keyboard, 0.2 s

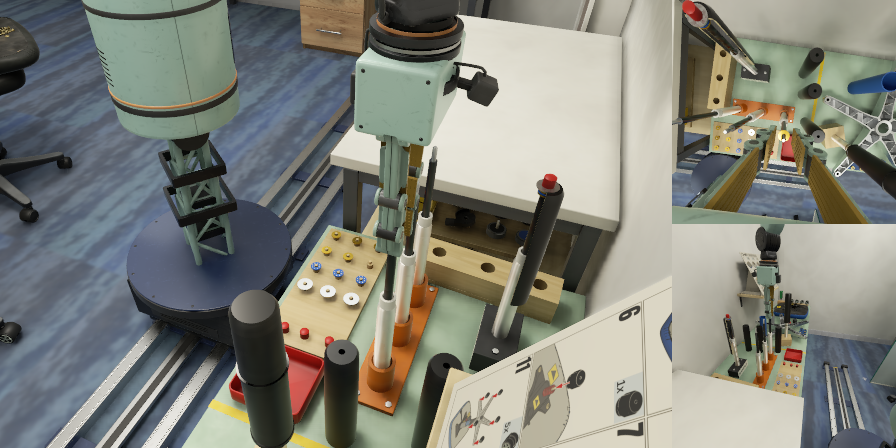R 76 439 502, 0 100 0, -39 0 -92, 32. Base. Camera 799, 0 65 76, 100 0 0

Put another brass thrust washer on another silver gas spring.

> a13 w6
